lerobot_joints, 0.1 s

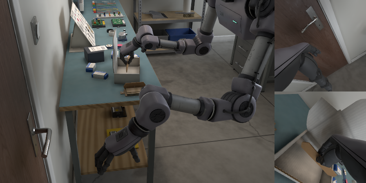R joints -3 16 108 -8 -71 10, 451 -421 93, -5 -31 -95, 99 -17 0, 0, tips 15 39 124, 21 52 125, 5 52 125, -12 42 56, -28 39 51. L joints 23 23 87 24 -73 -1, 593 425 146, 0 0 -100, -100 0 0, 96, tips 15 12 123, 26 -105 124, 5 -106 125, -16 -106 122, -40 -102 103. Torso joints 523. Base. Camera 643 1062 771, -14 -85 -51, -99 17 0
{"right_j1.pos": -3.4, "right_j2.pos": 16.3, "right_j3.pos": 107.8, "right_j4.pos": -7.7, "right_j5.pos": -71.1, "right_j6.pos": 9.8, "right_grip.pos": 0, "right_thumb_x.pos": 14.9, "right_thumb_y.pos": 39.2, "right_thumb_z.pos": 123.9, "right_index_x.pos": 20.9, "right_index_y.pos": 52.2, "right_index_z.pos": 125.3, "right_middle_x.pos": 5.0, "right_middle_y.pos": 51.7, "right_middle_z.pos": 125.0, "right_ring_x.pos": -11.7, "right_ring_y.pos": 42.2, "right_ring_z.pos": 55.8, "right_little_x.pos": -27.6, "right_little_y.pos": 39.4, "right_little_z.pos": 51.4, "left_j1.pos": 22.6, "left_j2.pos": 23.2, "left_j3.pos": 86.9, "left_j4.pos": 23.5, "left_j5.pos": -72.7, "left_j6.pos": -1.3, "left_grip.pos": 100, "left_thumb_x.pos": 15.0, "left_thumb_y.pos": 12.0, "left_thumb_z.pos": 123.1, "left_index_x.pos": 25.9, "left_index_y.pos": -105.4, "left_index_z.pos": 124.4, "left_middle_x.pos": 5.0, "left_middle_y.pos": -106.2, "left_middle_z.pos": 125.3, "left_ring_x.pos": -16.1, "left_ring_y.pos": -106.3, "left_ring_z.pos": 121.7, "left_little_x.pos": -39.7, "left_little_y.pos": -102.0, "left_little_z.pos": 103.2, "t1.pos": 522.7, "forward.pos": 0.0, "left.pos": 0.0, "turn_left.pos": 0.0}

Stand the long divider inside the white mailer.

{"right_j1.pos": -5.0, "right_j2.pos": 16.1, "right_j3.pos": 106.9, "right_j4.pos": -7.6, "right_j5.pos": -66.8, "right_j6.pos": 9.1, "right_grip.pos": 0, "right_thumb_x.pos": 17.0, "right_thumb_y.pos": 56.8, "right_thumb_z.pos": 117.2, "right_index_x.pos": 19.9, "right_index_y.pos": 42.8, "right_index_z.pos": 121.5, "right_middle_x.pos": 5.0, "right_middle_y.pos": 43.0, "right_middle_z.pos": 120.4, "right_ring_x.pos": -11.5, "right_ring_y.pos": 41.8, "right_ring_z.pos": 56.6, "right_little_x.pos": -27.2, "right_little_y.pos": 39.1, "right_little_z.pos": 52.1, "left_j1.pos": 22.4, "left_j2.pos": 23.2, "left_j3.pos": 87.0, "left_j4.pos": 23.6, "left_j5.pos": -72.7, "left_j6.pos": -1.2, "left_grip.pos": 100, "left_thumb_x.pos": 15.0, "left_thumb_y.pos": 12.0, "left_thumb_z.pos": 123.1, "left_index_x.pos": 25.9, "left_index_y.pos": -105.4, "left_index_z.pos": 124.4, "left_middle_x.pos": 5.0, "left_middle_y.pos": -106.2, "left_middle_z.pos": 125.3, "left_ring_x.pos": -16.1, "left_ring_y.pos": -106.3, "left_ring_z.pos": 121.7, "left_little_x.pos": -39.7, "left_little_y.pos": -102.0, "left_little_z.pos": 103.2, "t1.pos": 522.6, "forward.pos": 0.0, "left.pos": 0.0, "turn_left.pos": 0.0}
